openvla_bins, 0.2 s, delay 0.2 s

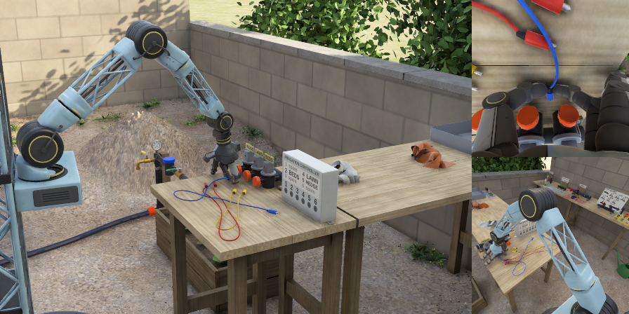R -20 97 2463, 15 87 47, -45 -36 82, 9, tips 0 -18 157, 30 113 167, 0 14 160, -30 110 169. Camera 883, 0 -95 -32

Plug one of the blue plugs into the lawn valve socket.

128 128 128 128 128 128 0 128 129 127 128 128 128 128 127 128 128 126 129
